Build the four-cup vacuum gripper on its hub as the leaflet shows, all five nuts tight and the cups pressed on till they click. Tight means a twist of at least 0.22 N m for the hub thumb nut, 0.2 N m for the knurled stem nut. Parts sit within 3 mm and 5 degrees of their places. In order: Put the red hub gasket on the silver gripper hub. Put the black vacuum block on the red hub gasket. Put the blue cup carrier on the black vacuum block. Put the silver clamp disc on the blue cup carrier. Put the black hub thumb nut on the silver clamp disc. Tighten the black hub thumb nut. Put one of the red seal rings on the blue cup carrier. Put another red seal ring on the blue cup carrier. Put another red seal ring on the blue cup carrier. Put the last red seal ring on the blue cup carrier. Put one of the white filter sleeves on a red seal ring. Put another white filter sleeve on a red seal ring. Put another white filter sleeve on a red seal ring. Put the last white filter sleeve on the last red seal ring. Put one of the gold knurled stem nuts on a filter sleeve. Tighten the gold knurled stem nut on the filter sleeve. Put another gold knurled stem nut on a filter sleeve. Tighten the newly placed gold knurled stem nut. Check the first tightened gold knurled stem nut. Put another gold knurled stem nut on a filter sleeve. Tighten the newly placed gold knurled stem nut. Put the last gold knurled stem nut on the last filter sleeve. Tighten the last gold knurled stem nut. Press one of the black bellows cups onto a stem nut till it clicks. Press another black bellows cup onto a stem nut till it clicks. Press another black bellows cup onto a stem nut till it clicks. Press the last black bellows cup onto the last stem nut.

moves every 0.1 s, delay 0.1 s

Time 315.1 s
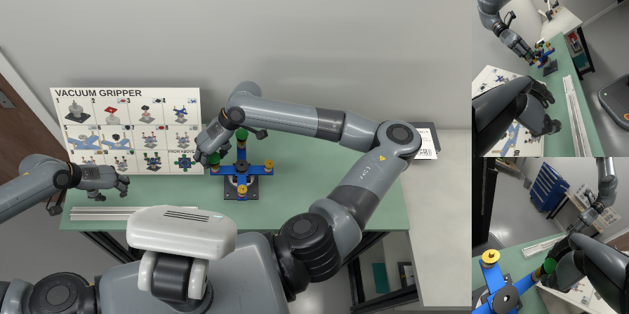C563 R484737370499600498414498449023t517527623i525567625m506565624r487541561e582674347 L414742348500600500406500465036t517480624i526428624m506427624r487459567e356654270

R500503500r500501497
R500506500i499487496m500489496
R500508500t503527490i499485495m500488495r500501498
R500511500t504531488i499484495m500486494
R500512500t504534487i499483495m500485494
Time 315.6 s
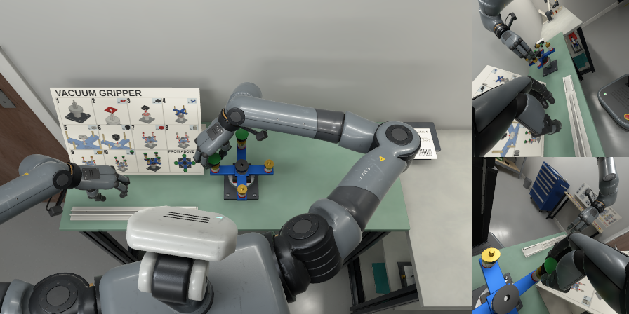C563 R484738370499600499414498449022t517527623i525566624m506564623r486543557e582674347 L414742347500600500406500465036t517480624i526428624m506427624r487459567e356654270

R501512500
hold
R500510500t504534486e501500500
R500506500e499499501
R500501500e501497500
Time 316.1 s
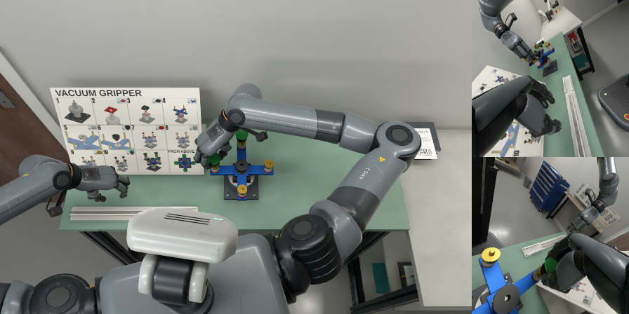C563 R484738370499600499414498450021t516527623i525566624m506564623r486543557e582674347 L414742347500600500406500465036t517480624i526428624m506427624r487459567e356654270

R500498500e502498499
R500496500
Rt504531488m500486494r500500499
R499496499t504532488
Rt504534486i499482494m500485493
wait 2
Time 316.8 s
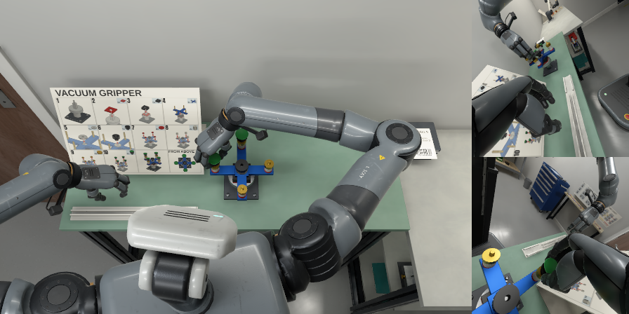C563 R484737370499600498414498449022t516527623i525566625m506564624r486543556e582673347 L414742348500600500406500465036t517480624i526428624m506427624r487459567e356654270

hold
R500498500
R500500500t503526491i499487496m500488495
Rt501509498i500495499m500496499
Rt500499500i500501500m500501500
Rt500499500i500501500m500501500
Rt500499500i500502500m500502500
R500500499t500498500i500502500m500502500
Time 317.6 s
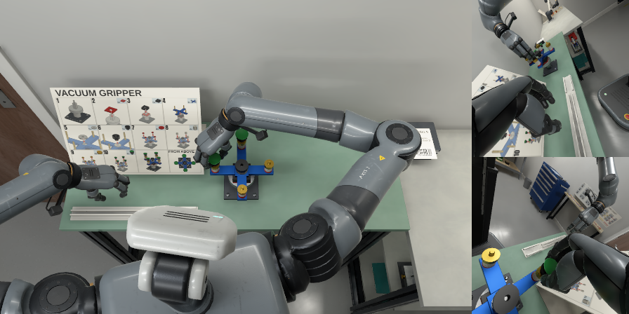C563 R484737370499600498414498449026t516525624i525569625m506566624r486543556e582673347 L414742348500600500406500465036t517480624i526428624m506427624r487459567e356654270

Rt500494500i501505500m500506500r500499502
Rt500490500i501508500m500510500r500499505
Rt500493500i501506500m500508500r500498508
Rt500497500m500504500r500498506
Rr500499505
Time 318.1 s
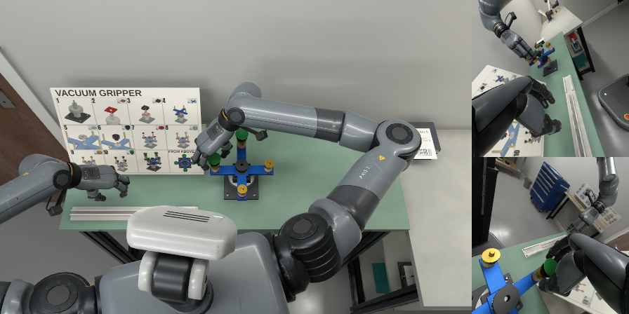C563 R484737369499600498414498449043t516516624i526576625m506576624r487540563e582673347 L414742348500600500406500465036t517480624i526428624m506427624r487459567e356654270

Rr500500503
Rt500501500
hold
Rr500500501
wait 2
R500488500t500497500i500503500m500503500
R501477500
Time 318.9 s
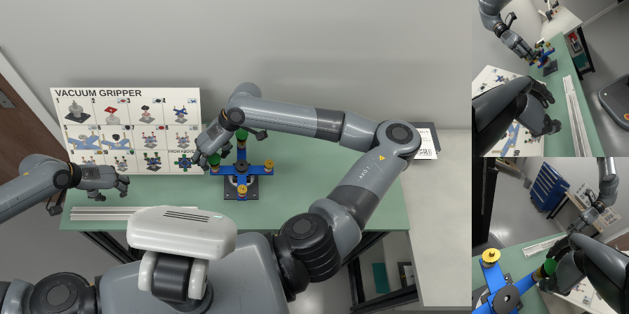C563 R484736369499600498414498449043t516517624i526577625m506576624r487540567e582673347 L414742348500600500406500465036t517480624i526428624m506427624r487459567e356654270

R507474501500501500500
R517477503500502500500
R535484506500503500500
R552492509500505500500
R561499511500507500500e525474463
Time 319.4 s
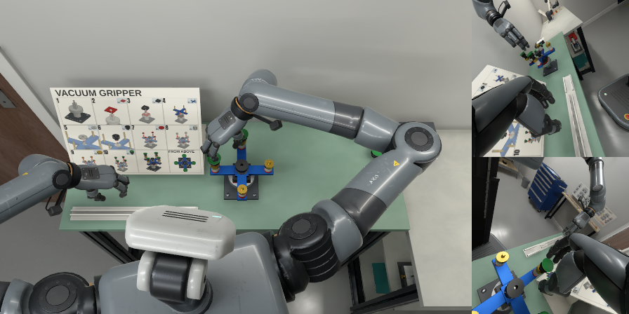C563 R498725372499600499411498454048t516515624i526579625m506579624r487540567e591664338 L414742348500600500406500465036t517480624i526428624m506427624r487459567e356654270

R565504512500508500500e520473463
R565507512500509499500
R564509512499510499500
R564510513499510499500
R564512512500510499500
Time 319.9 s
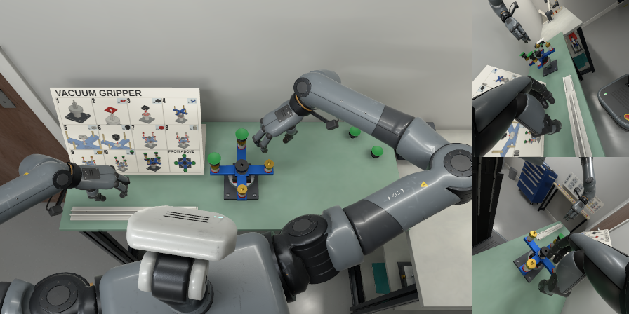C563 R533729380498600499405498470048t516515624i526579625m506579624r487540567e598652320 L414742347500600500406500465036t517480624i526428624m506427624r487459567e356654270

R564514512500511499500
R564515512500512499500
R563516512500511499500
R563517512500511499500
R562519512500511499500
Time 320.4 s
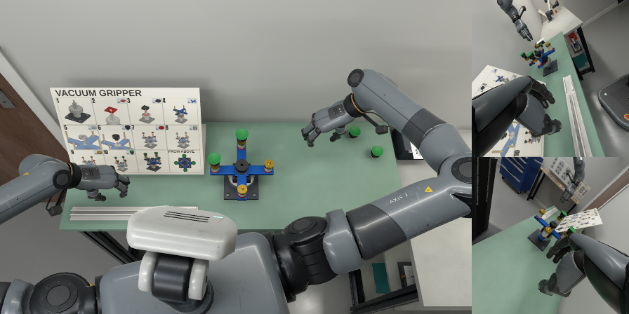C563 R567738387499600499400499491048t516515624i526579625m506579624r487540567e600650316 L414742347500600500406500465036t517480624i526428624m506427624r487459567e356654270

R562521512501511499500
R561523511500510499500
R561525512500509499500
R558529511500509499500
R554533511501508499500e493536525
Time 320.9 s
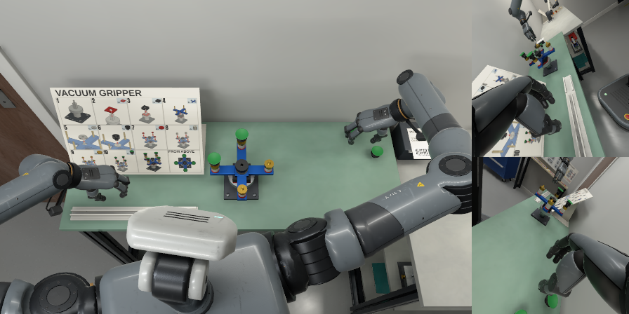C563 R600751394499600499400499510048t516515624i526579625m506579624r487540567e599662323 L414742347500600500406500465036t517480624i526428624m506427624r487459567e356654270

R543537509501506499500
R529536507500504499500
R514530502500503499500
R504520501
R500510501
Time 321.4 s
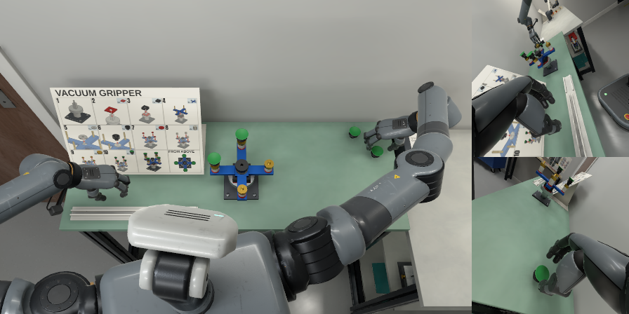C563 R614767396499600500401499517048t516515624i526579625m506579624r487540567e593680333 L414742348500600500406500465036t517480624i526428624m506427624r487459567e356654270

R499504500
R500501500
hold
hold
hold
R500508500
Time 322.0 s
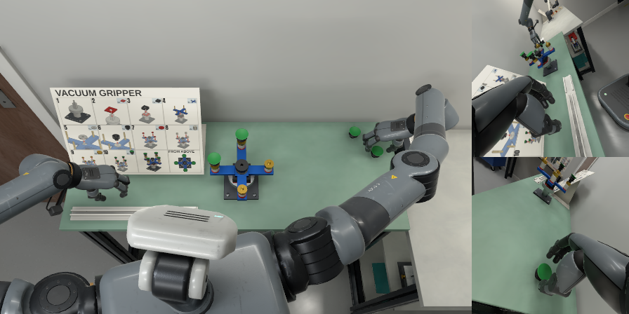C563 R614768397500600500401500517048t516515624i526579625m506579624r487540567e593681334 L414742348500600500406500465036t517480624i526428624m506427624r487459567e356654270

R500515500t500504500i500497500m500497500
R500517501t500509500i499491500m500492500
R500513501t500513500i499488500m500488500
R499507500t500512500i499488500m500488500
Rt501503499i500498499m500499499r500500499
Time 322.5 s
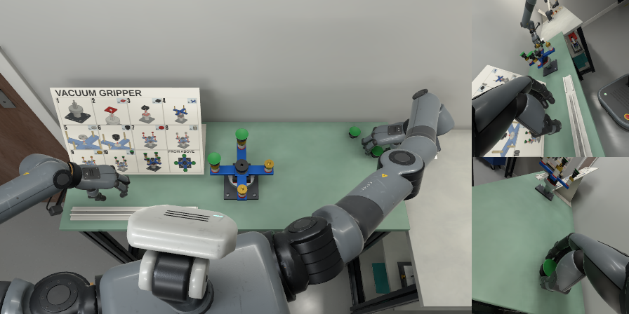C563 R614775397500600500401500517027t516525624i525569625m506568625r487540567e588687337 L414742348500600500406500465036t517480624i526428624m506427624r487459567e356654270

Rt501504499i500498499m500500499r500500497
Rt501506499i500496499m500498500
Rm500497500r500500497
Rt500504499r500500497
hold
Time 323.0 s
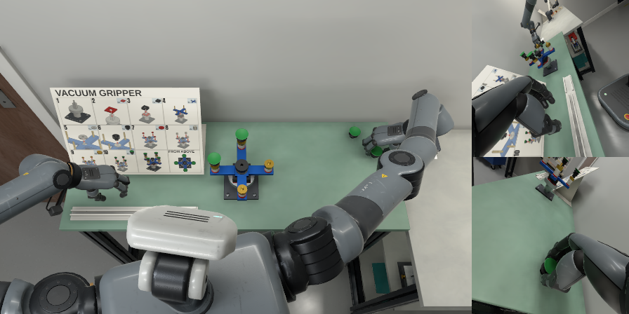C563 R614775397500600500401500517024t517527624i525568625m506567624r487540563e588687337 L414742348500600500406500465036t517480624i526428624m506427624r487459567e356654270

Rr500501498
hold
R500500500
Rr500500499
hold
R500498500t501504499
R499487500500499500500
